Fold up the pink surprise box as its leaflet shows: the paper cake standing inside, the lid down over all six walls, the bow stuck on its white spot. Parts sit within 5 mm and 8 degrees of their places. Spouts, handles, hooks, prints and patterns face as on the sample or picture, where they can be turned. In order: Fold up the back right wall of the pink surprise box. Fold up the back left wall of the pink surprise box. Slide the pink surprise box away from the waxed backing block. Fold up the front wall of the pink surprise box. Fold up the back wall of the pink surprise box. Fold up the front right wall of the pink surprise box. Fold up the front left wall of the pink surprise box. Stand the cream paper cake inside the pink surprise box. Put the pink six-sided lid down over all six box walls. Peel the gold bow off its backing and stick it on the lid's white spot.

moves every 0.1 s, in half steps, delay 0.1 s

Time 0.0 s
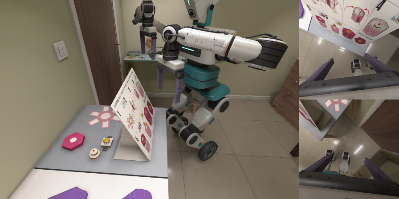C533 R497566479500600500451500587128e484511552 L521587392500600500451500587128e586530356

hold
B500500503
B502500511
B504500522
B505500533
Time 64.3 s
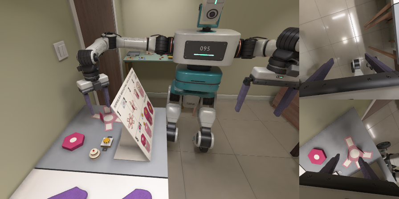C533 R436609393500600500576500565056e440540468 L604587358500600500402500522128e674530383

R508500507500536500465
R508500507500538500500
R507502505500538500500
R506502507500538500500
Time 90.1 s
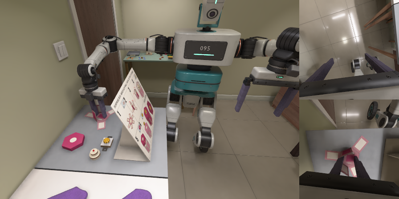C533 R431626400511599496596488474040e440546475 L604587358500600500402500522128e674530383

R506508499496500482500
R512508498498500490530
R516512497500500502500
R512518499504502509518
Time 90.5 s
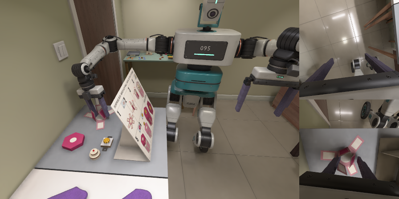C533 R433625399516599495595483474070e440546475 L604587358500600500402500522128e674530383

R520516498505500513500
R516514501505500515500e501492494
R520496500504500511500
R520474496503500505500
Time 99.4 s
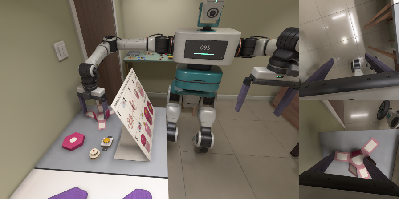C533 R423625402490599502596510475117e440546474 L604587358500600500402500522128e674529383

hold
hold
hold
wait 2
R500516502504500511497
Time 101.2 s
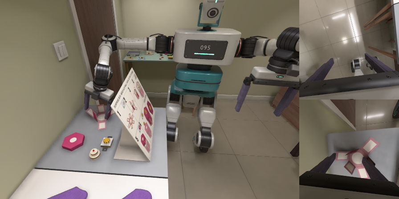C533 R425621402465593508590536476108e440544469 L604587358500600500402500522128e674529383

R502518502504500509497
hold
R500522502502500502497
R498522502
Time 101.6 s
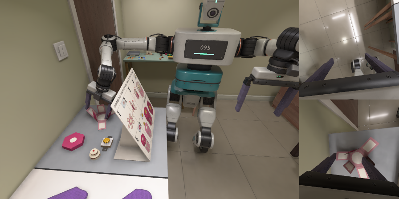C533 R426621401462592509589539477105e440543468 L604587358500600500402500522128e674529383

R498522502502500500497
R498522502500500500514
hold
R498520502502500500500
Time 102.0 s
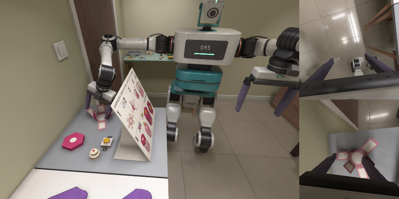C533 R426621401461592509589540477105e440544468 L604587358500600500402500522128e674529383

R495516503
R489516506502500498500
R495522505497500484500
R493522506494502473497
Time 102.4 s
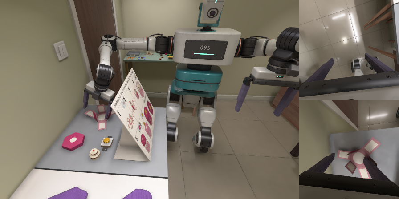C533 R424621402467594508591534476119e440544470 L604587358500600500402500522128e674529383

R493520506493502469500
R495514503493500469500
R502516500491500469500
R507520496490500471500
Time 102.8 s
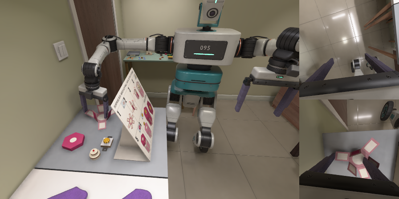C533 R424625402491600503596509475115e440545474 L604587358500600500402500522128e674529383

R505518497494500481500
R502514500499500494497
R502516500
R500522502500500502497
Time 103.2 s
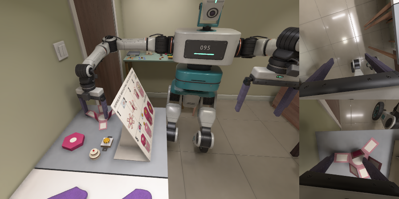C533 R425627402500600500597500475112e440546474 L604587358500600500402500522128e674529383

R498524502
R498522502
R500518502504500509500
R502514502506500517500
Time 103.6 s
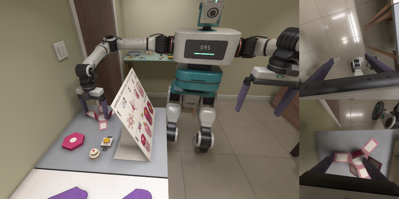C533 R425627402499600500597501475111e440546474 L604587358500600500402500522128e674529383

R502512502506500521497
R504512501506500519497
R504512501506502517497
R504514501506502517497
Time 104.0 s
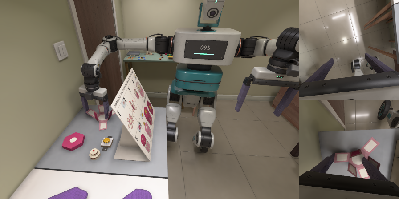C533 R425625402488599502596512475108e440545474 L604587358500600500402500522128e674529383

R504514501505500515497
R504514501505500513497
R504516501505500513497
R504516501505500513497
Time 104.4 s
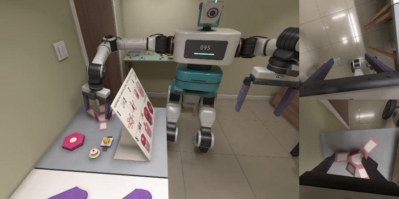C533 R426624401479598504594521475104e440545472 L604587358500600500402500522128e674529383

R504516501504500511497
R504518501504500509497
R504518501504500509497
R504518501504500509500
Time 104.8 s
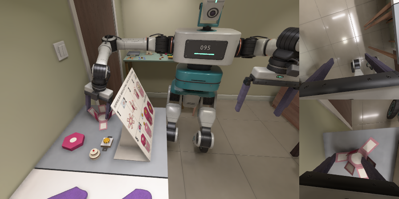C533 R427623401472596506593528476099e440545470 L604587358500600500402500522128e674529383

R504520501504500507497
R504520501504500507500
R504520501504500507497
R504520501504500507500
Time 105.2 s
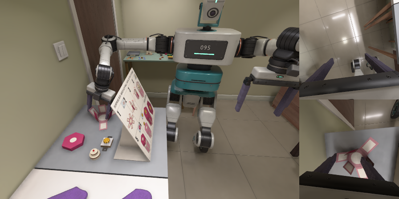C533 R428622401468594508591533476093e440544469 L604587358500600500402500522128e674529383

R502520502504500507497
R504520501504502507500
R500518502502502508497
R502518502502500508500
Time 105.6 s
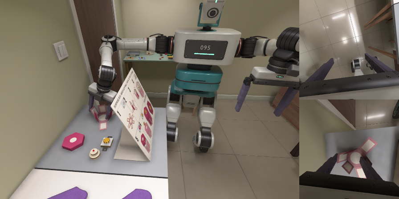C533 R429622401465593509590536476085e440544467 L604587358500600500402500522128e674529383

R498518502501500506497
R500520502e502492491
Re501492494
hold
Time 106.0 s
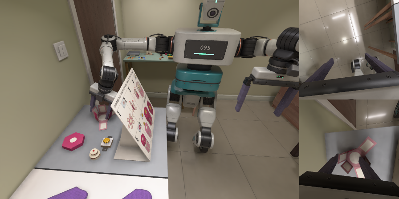C533 R429622400464593509590537477081e440543467 L604587358500600500402500522128e674529383

hold
hold
R502518502502502502490
R508518500502502500490
R512520499500500500481
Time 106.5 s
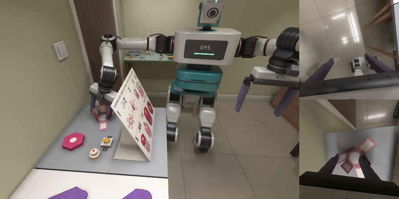C533 R430623400465593509590536476076e440543466 L604587358500600500402500522128e674529383

R514520499500500502475
R508516500
R508514500500500502491
R510516500500500498500
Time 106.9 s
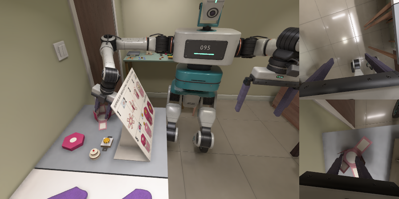C533 R433624400464593508590537477041e440543465 L604587358500600500402500522128e674529383

R508516500498500492494
R510518500497500484500
R506518501496500480500
R504518501496500480500
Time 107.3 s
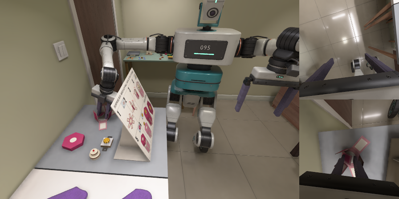C533 R434625399473596506593527476034e440544468 L604587358500600500402500522128e674529383

R504516501496500482507
R509510502495500477500
R511504502494500471500
R506506501494502471500
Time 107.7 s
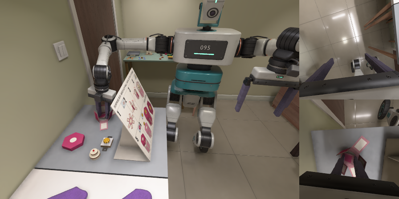C533 R436626399491600502596509475041e440545472 L604587358500600500402500522128e674529383

R502508498493502475500
R500506498495500485500
hold
R500508500
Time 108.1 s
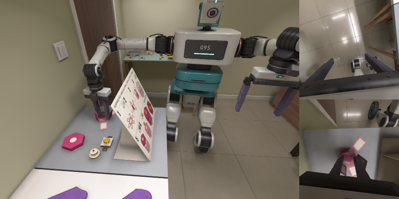C533 R436626399503600499597497475041e440545474 L604587358500600500402500522128e674529383

hold
hold
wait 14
R500508502500500502500
R498508502504500511500
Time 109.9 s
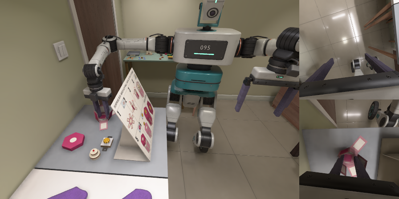C533 R436626399502600499597497475041e440545474 L604587358500600500402500522128e674529383

R498508502507500523500
R500508500508500529500
R500506500508500527513
R495508503506500517500
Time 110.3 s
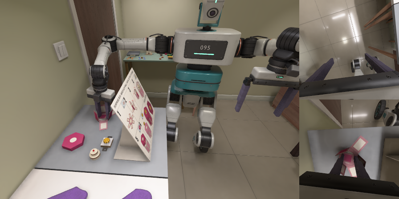C533 R436626399486599503596515475041e440545470 L604587358500600500402500522128e674529383

R487508505504500507529
R481510508500500500500
R481514506498500492537
R483518508497500484500
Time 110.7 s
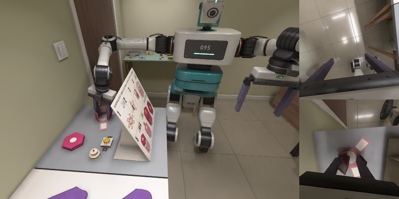C533 R433625400483598503595517475078e440545471 L604587358500600500402500522128e674529383

R481516508496500482500
R477496509498500488500
R481474508499500494500
R488448502499500496500
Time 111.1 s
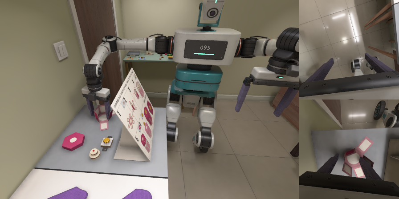C533 R430625401496600501597504475085e440545475 L604587358500600500402500522128e674529383

R490434502499500496500
R492436502499500496500
R495446503500500498540
R503468504500492498540
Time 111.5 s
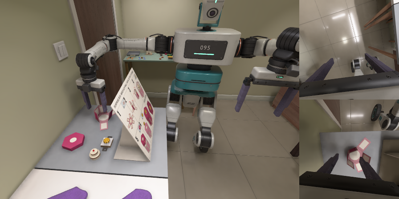C533 R428612401499600500597501475085e440544476 L604587358500600500402500522128e674529383

R509490504502480500540
R516500507502470500537
R520500508500464500500
R520500510500462500500
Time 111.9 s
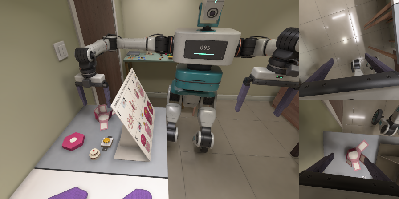C533 R430609403500600500600500492125e440544478 L604587358500600500402500522128e674529383

R520500510500462500500
R522500508500462500500
R522500508500462500500
R520500510502462500500
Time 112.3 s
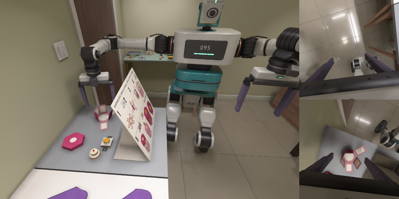C533 R435609404499600500598501521128e440545480 L604587358500600500402500522128e674529383

R520500510502462500500
R522500508500462500500
R522500508500462498500
R520500510500462498500
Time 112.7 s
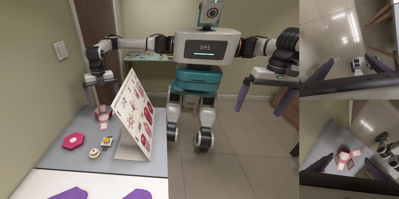C533 R439609406499600500587501549128e440546482 L604587358500600500402500522128e674529383

R520500510500464500500
R516500509500472500500
R511500506502480500500
R507500503502488500500
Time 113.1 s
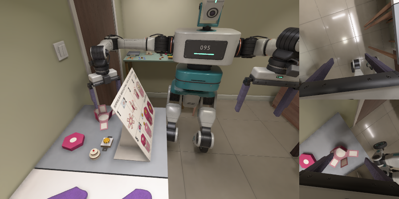C533 R443609408500600500573501568128e440546484 L604587358500600500402500522128e674529383

R502500500500496500500
hold
hold
hold
R500516498500500500497
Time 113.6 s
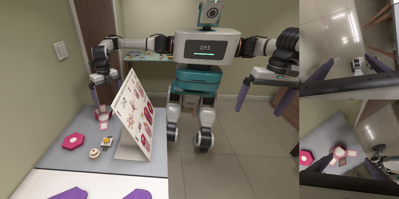C533 R444609409500600500571500571128e440546484 L604587358500600500402500522128e674529383

R500534498500498500500
R497554496
R497566496500498498500
R497558496
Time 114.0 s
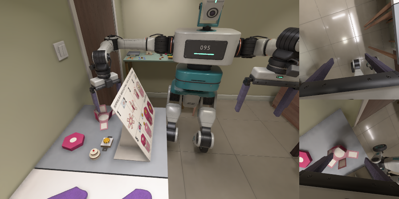C533 R444617408500600500570500571125e440547483 L604587358500600500402500522128e674529383

R497542496498498500497
R495524495
R492514493500500500500
R494510493
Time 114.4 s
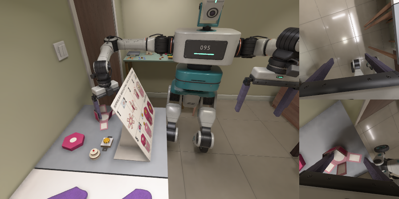C533 R443626407500600500569500572122e440547481 L604587358500600500402500522128e674529383

R499510496
R500512500
R500512502498500500497
R500514502500500500500
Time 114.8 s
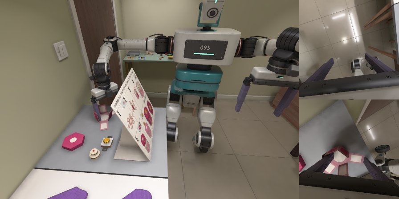C533 R442627406500600499569501572122e440547481 L604587358500600500402500522128e674529383

R500516502
hold
R498516502502500500497
hold
hold
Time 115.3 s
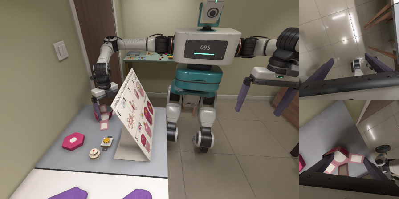C533 R442627406499600499569501572119e440547481 L604587358500600500402500522128e674529383

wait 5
R498516502502500498500
R498514502503500495500
R498514502505500495500
R498512502507500494500
R498512502509500492500
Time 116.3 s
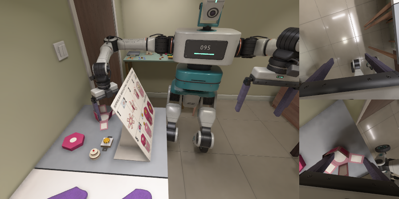C533 R442627406500600500569500572119e440547480 L604587358500600500402500522128e674529383

R498510502510500490500
R499510504514500489500
R499510504516500487500
R499512504512500489500
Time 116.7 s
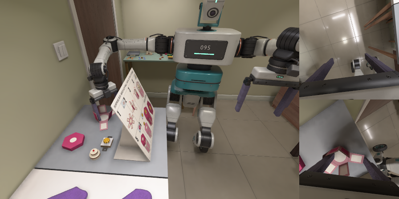C533 R442626406505600505569493572119e440547476 L604587358500600500402500522128e674529383

hold
hold
R499514504511500492497
R498510502516500487500
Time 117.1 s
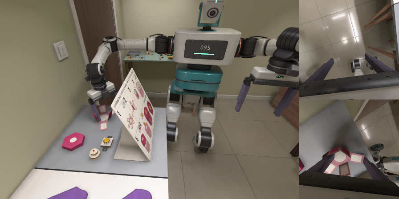C533 R442625405507600507569490572118e440547474 L604587358500600500402500522128e674529383

R498510502516500487500
R498510502514500487497
R496512503514500487497
R498512502514500489497
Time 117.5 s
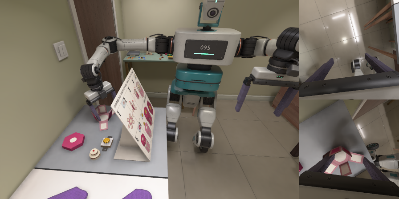C533 R441624405515598514568480570116e440546468 L604587358500600500402500522128e674529383

R498514502512500489497
R498514502510500490497
R498514502510500490497
R498514500512500489497
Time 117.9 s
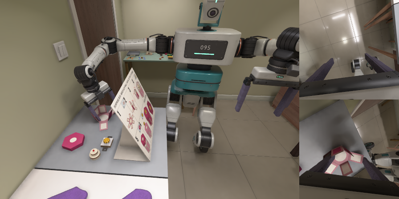C533 R441622405520596519567472569113e440546464 L604587358500600500402500522128e674529383

R498514500512498491497
R498516502511500492497
R498516502509500492500e505498474 Le500500500
R498516502509500492497
